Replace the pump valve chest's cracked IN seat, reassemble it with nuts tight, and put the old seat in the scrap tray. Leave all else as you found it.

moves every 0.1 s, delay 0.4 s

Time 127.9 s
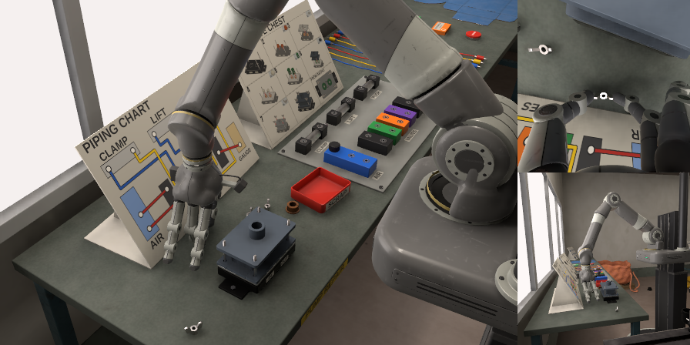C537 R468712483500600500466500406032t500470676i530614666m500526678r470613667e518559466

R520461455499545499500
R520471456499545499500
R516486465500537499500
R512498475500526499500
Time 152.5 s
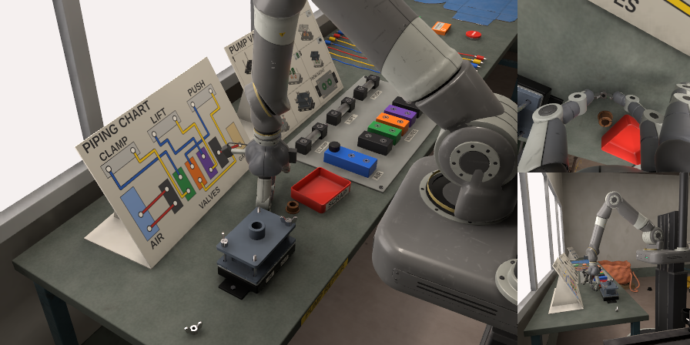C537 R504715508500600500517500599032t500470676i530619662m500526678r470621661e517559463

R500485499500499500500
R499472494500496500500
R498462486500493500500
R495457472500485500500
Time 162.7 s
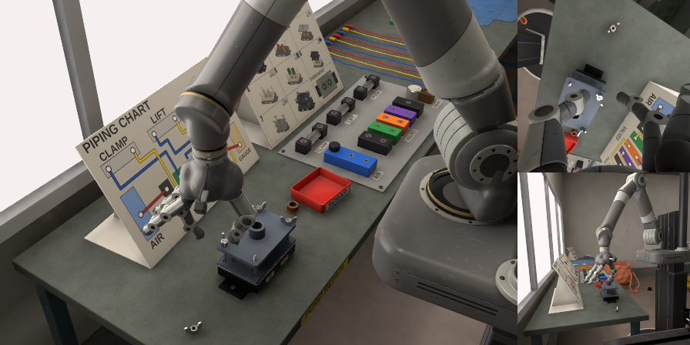C537 R476689442500600500400500506046t500464676i530625657m500533678r470623659e528540427

R495514487500492501500
R499504497499498501500
R500500501
hold
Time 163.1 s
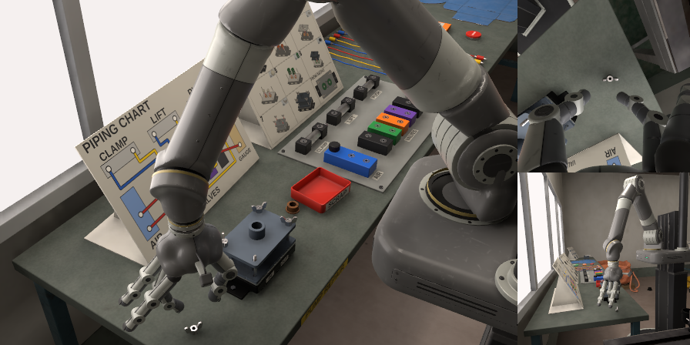C537 R469705422501600500407501463046t500464676i530625657m500533678r470623659e516549422

hold
hold
hold
R501503500
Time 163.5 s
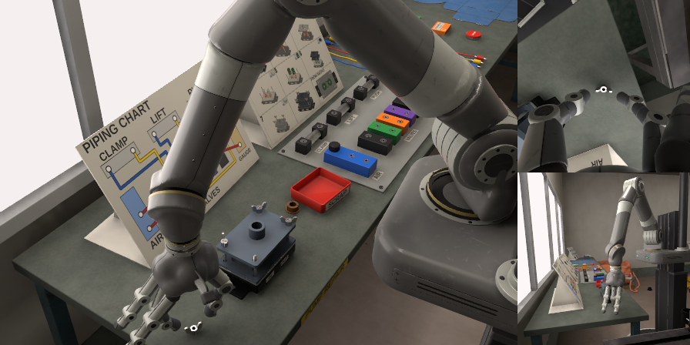C537 R468709418500600500410500456046t500464676i530625657m500533678r470623659e514552421

R501507500
R501511500
R501514500t500504500m500496500r500502498
R500512500t500512500m500488500
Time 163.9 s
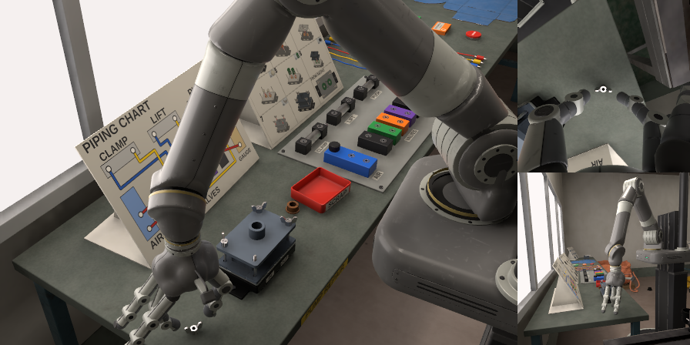C537 R467709418500600500410500456046t500464676i530625657m500533678r470623659e513552421

R500507500t500503499i500498502m500496499r500501499
R500503500t500502500i500499500m500498500r500502498
Rt500502499m500497499
Rt500504499i500497502m500494499r500499500
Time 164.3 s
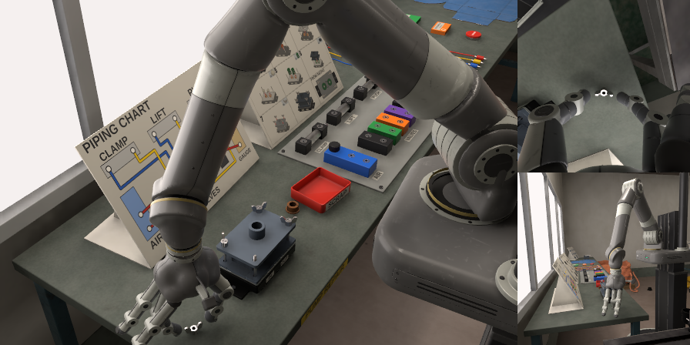C537 R468713418500600500410500456045t500465676i530625657m500533678r470623659e511555421

Ri500498502r500498502
Ri500499501r500498502
hold
R500498501i500499500r500499500
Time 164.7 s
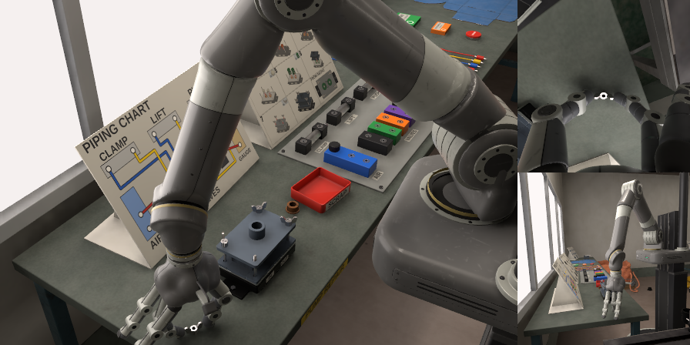C537 R468715418500600500410500457033t500470676i530620661m500527678r470621660e509557421

R501491501
R502482501
R508469507i500495503r500495504
R516458515
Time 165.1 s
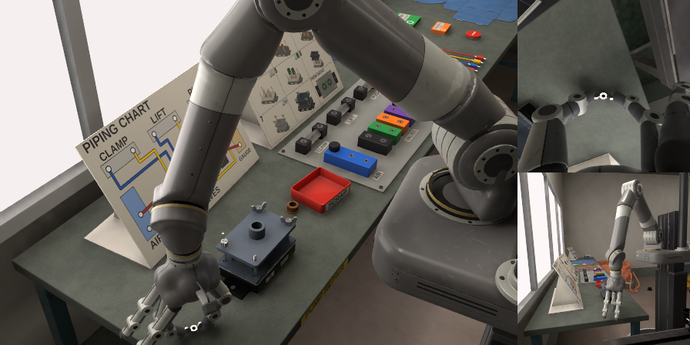C537 R468715418500600500410500456032t500470675i530618663m500526678r470618663e510556421

R529452527
R539453536
R544463540i500498501r500500499
R544475539
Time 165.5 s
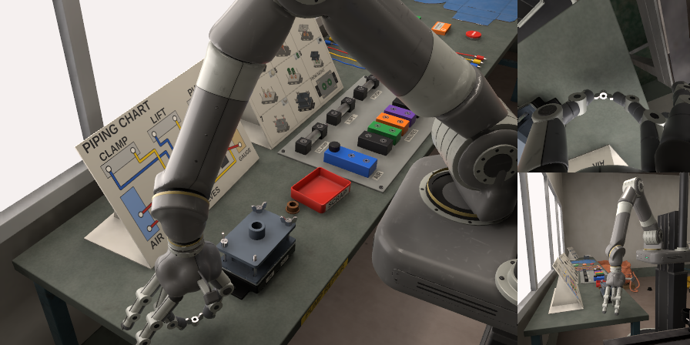C537 R469707420500600500410500456032t500470675i530615664m500526678r470616664e515551422

R536488532i500499501r500500499
R525499523r500499501
R513509513
R505514505
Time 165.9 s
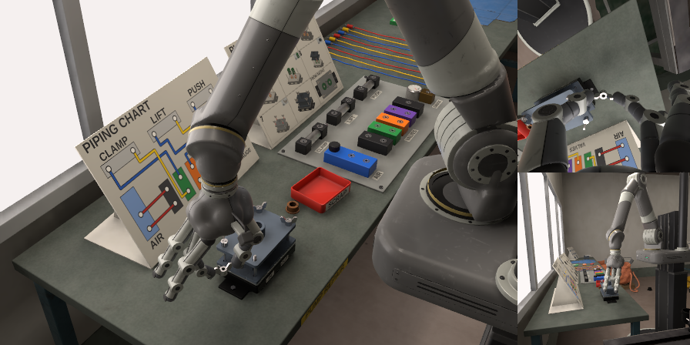C537 R487687436499600500410499456032t500470675i530611667m500526678r470611668e542532432

R501510501
hold
hold
hold
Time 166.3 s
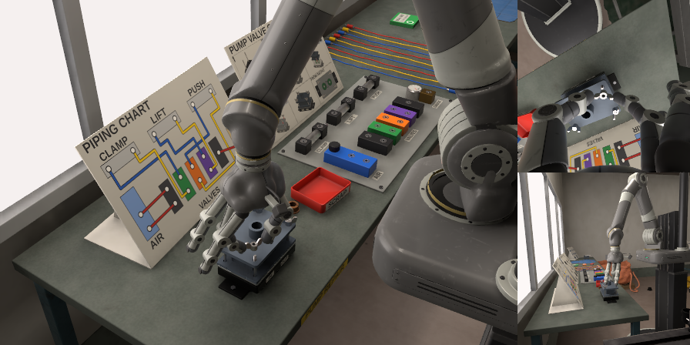C537 R497687444500600500410499456032t500470675i530610668m500526678r470611668e543532435

hold
R500504500
R500507500
R500507500
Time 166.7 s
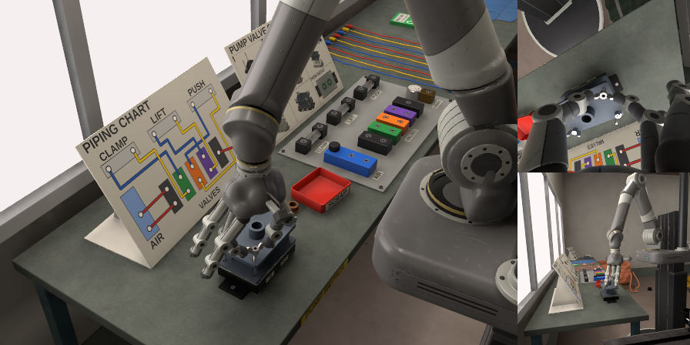C537 R497689444500600500410500456032t500470675i530610668m500526678r470610668e542532435

R500506500
R500504500
hold
hold
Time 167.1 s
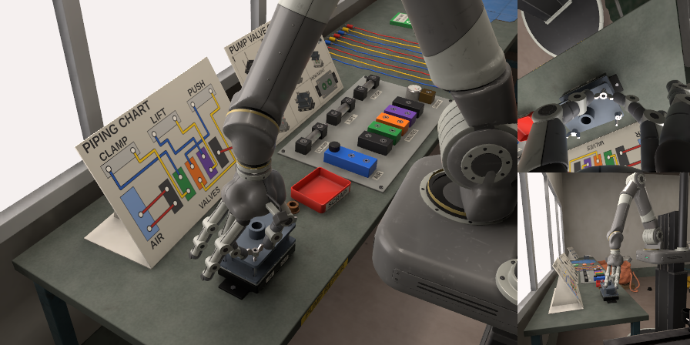C537 R497691444500600500410500456032t500470675i530610668m500526678r470610668e540533435

hold
hold
Rt500501500m500498500
R500501500t500501500m500499500
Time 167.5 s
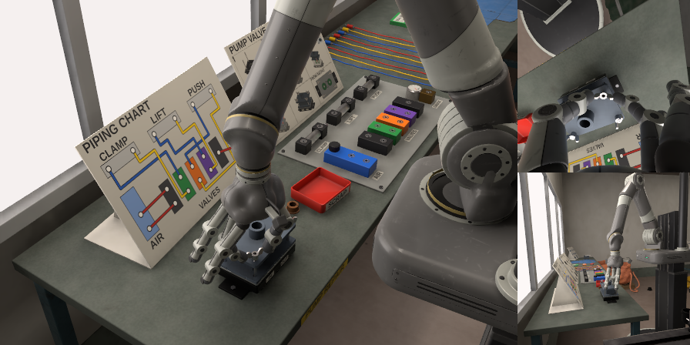C537 R497692444500600500410500456032t500470675i530610668m500526678r470610668e538534436

Rt500498500m500501500
R500500498t500497500m500503500
R500500488t500496500m500504500
R498500478t500496500m500505500
R485500476t500496500e493503483
R472501482t500498500i500506496m500503500r500506496
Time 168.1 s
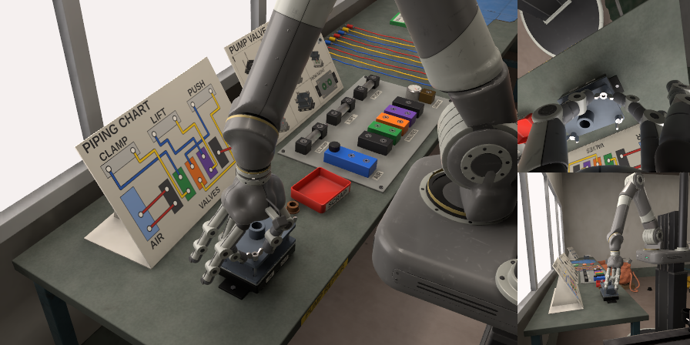C537 R497693444500600500410500457034t500469676i530610668m500527678r470610668e538534435

R467501498i500510493r500510493
R472500516i500511492r500511491
R491500529i500508493m500501500r500508493
R510500534
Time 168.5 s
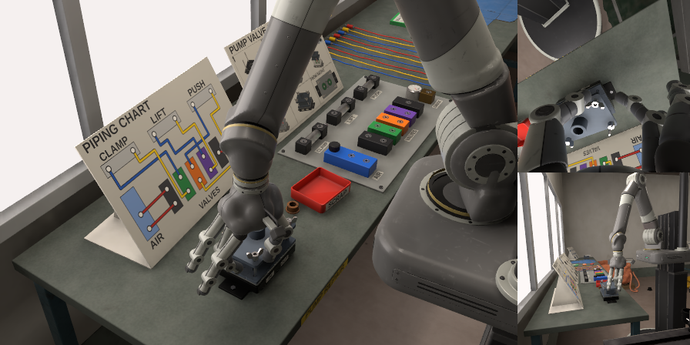C537 R492693435500600500410500456043t500465676i530610668m500532678r470610668e535536430

R528501518r500505496
R536501496
R522500475t500497501i500501500
R501500465
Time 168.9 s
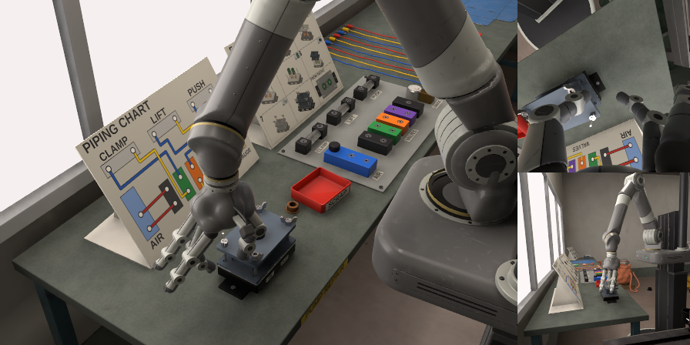C537 R484693443500600500410500457043t500466675i530621660m500533678r470619662e532537435

R478500476
R466500496
R474500520
R492500535t500503499
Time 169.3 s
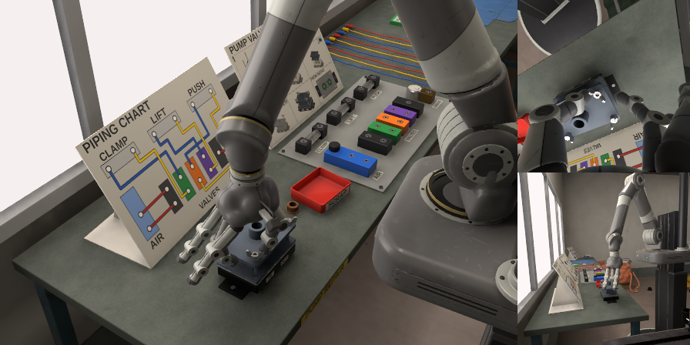C537 R494693439500600500410500456046t500464676i530624657m500533678r470622659e536535431

R516500530t500502499
R534501513
R532501488
R517500469t500498501
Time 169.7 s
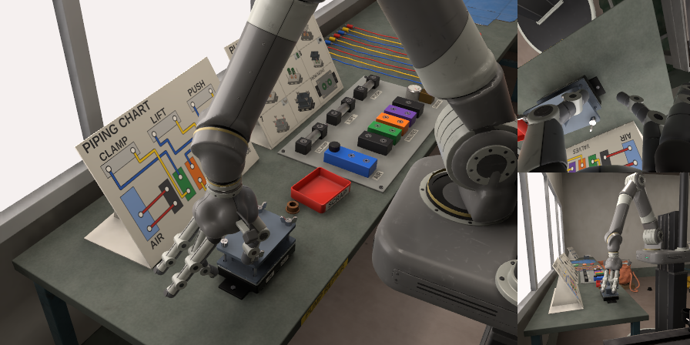C537 R483693440500600500410500457046t500464676i530624658m500533678r470623659e532538434

R492500469t500497501
R472500481
R468501505t500501500
R477500526
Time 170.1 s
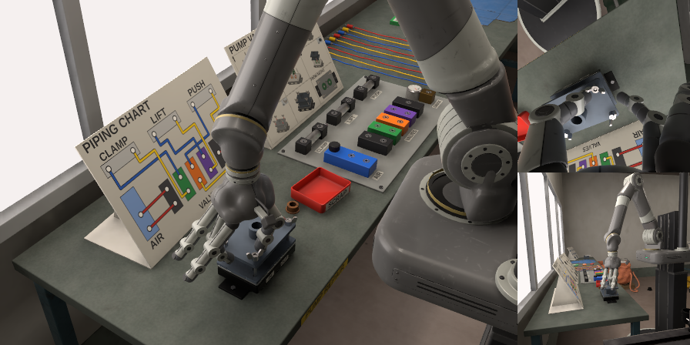C537 R494693442500600500410500457044t500465675i530624658m500533678r470623659e536535433

R500499535t500502500
R524501529t500501500
R534501504t500499500
R529500479
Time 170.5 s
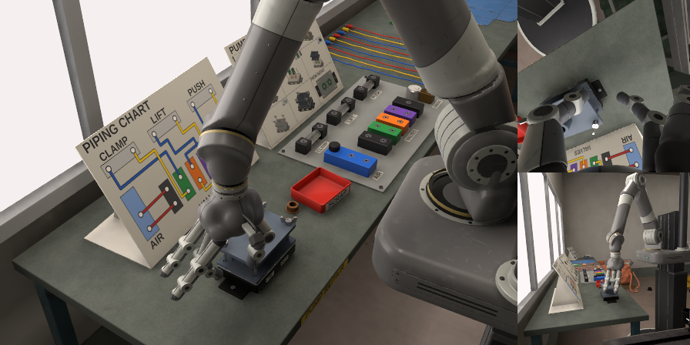C537 R484693437501600500410501457047t500463676i530624658m500533678r470623659e531538433

R507500468t500498500
R485500470t500498500
R471501490
R468500513e485509503
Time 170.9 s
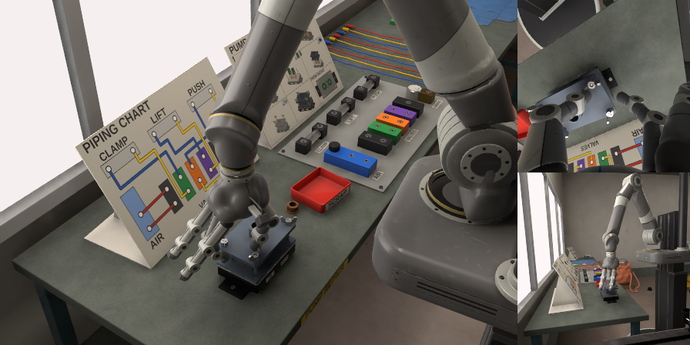C537 R493693444500600500410500456044t500466676i530623658m500533678r470623659e536535435

R486500530t500503500
R508500536t500502500
R528500520
R536500496
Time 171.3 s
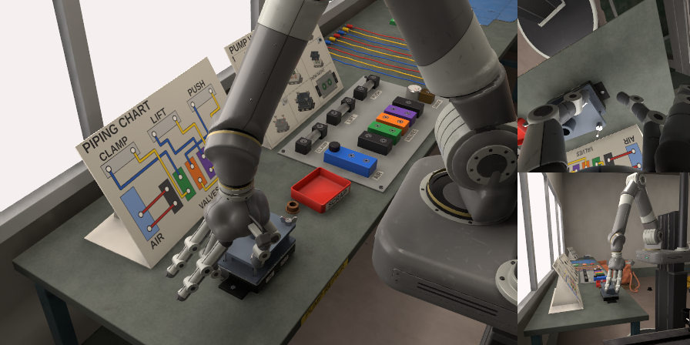C537 R486694436501600500410501457048t500462676i530623658m500533678r470623659e531538431

R522501475
R501501466t500497500
R482501477
R472500494
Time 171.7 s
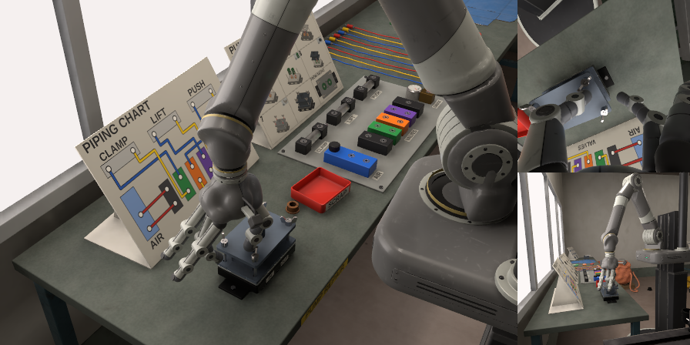C537 R491693445500600500410500457043t500467676i530623658m500533678r470623659e535536435

R476500510
R485500518t500503500
R495500520t500503500
R501500518t500502500
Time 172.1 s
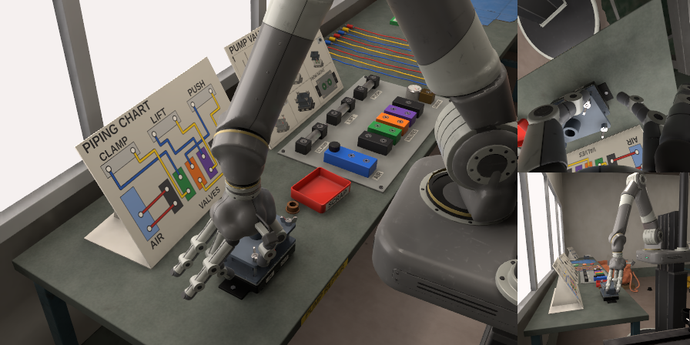C537 R489694435500600500410500456049t500462676i530623658m500533678r470623659e533537430

R503500511
hold
Rt500496501
Rt500495501
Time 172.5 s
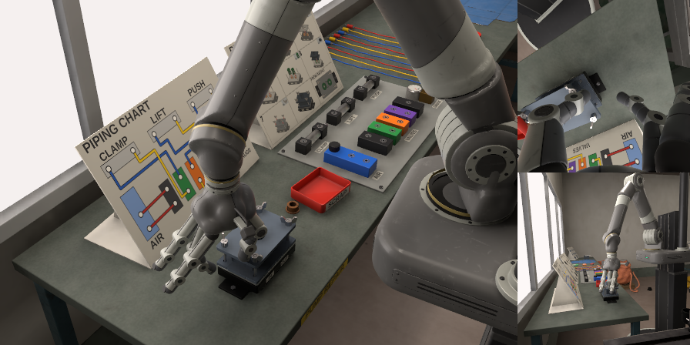C537 R483694441500600500410500457044t500466675i530623658m500533678r470623659e531538434

Rt500494501
Rt500493501
Rt500492501
hold
Rt500492502
Rt500492502
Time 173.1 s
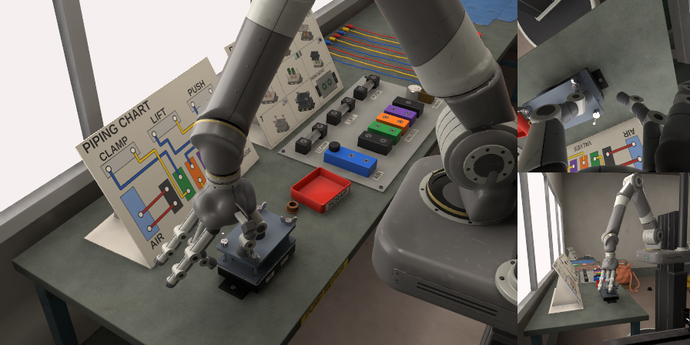C537 R484694442500600500410500457042t500468675i530623658m500533678r470623659e531538434

R503500501t500492502
R502499495t500492501
R500496488
R500488490
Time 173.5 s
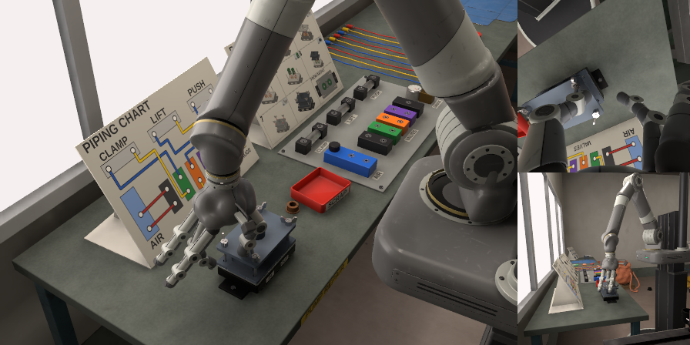C537 R483694442500600500410500457044t500466675i530623658m500533678r470623659e531538434

R501480498t500503500i500501499m500496500r500502498
R506479510500504500500t500505500
R511483521500508500500t500506499
R518491535500513500500t500506499
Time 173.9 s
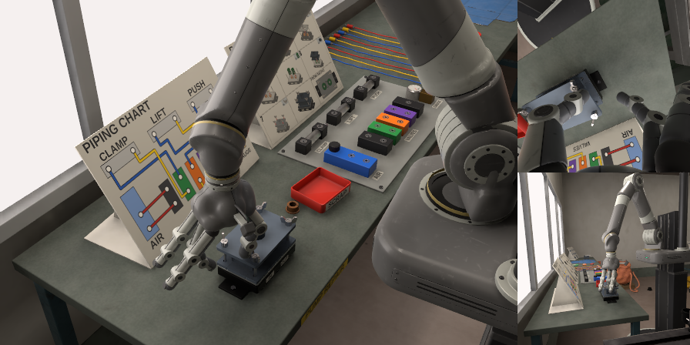C537 R483693440500600500410500456049t500461676i530623658m500533678r470623659e532538432

R525497547500517500500t500504499m500496499r500502498
R529500554500520500500t500507498i500499501m500490497r500499500
R530500556500521500500t500501500i500502498m500498500r500503497
R530502556500521499500t500501501m500503501r500505496
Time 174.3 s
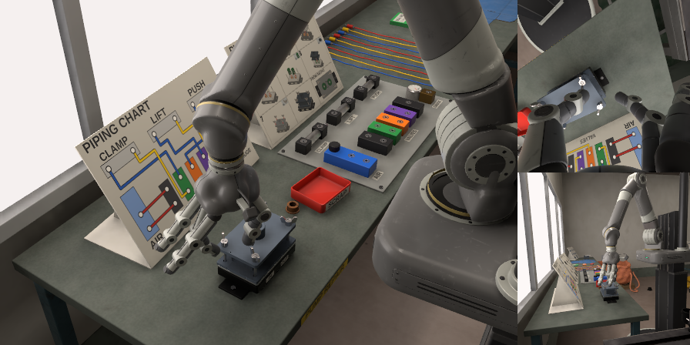C537 R486684445499600500407500464043t500464676i530623659m500530678r470622659e542532434

R530505557500520499500t500500501r500503497
R530517557500520500500i500503497r500505496
R530531556501521500500r500502498
R528543553501520499500e476526545
